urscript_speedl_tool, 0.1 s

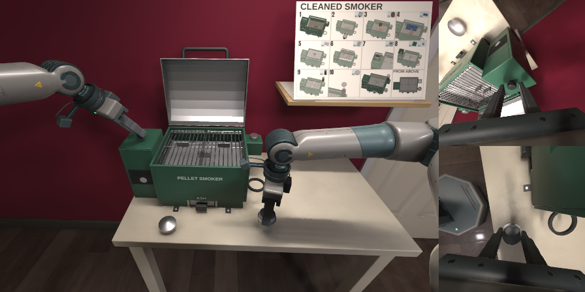R 151 538 406, 0 100 0, 29 0 96, 49. L -276 342 588, 31 82 49, -85 0 53, 39. Base. Head -18 34. Camera 607, 0 56 83, 100 0 0

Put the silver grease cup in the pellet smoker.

speedl(in_tool([0.040, 0.123, -0.162, 0.00, 0.00, 0.00]), a=5) # right
rq_move(178) # right
speedl(in_tool([-0.109, -0.094, -0.002, 0.00, 0.00, 0.00]), a=5) # left
rq_move(178) # left
set_base([0.000, 0.000, 0.00])
set_head([0.00, 0.00])
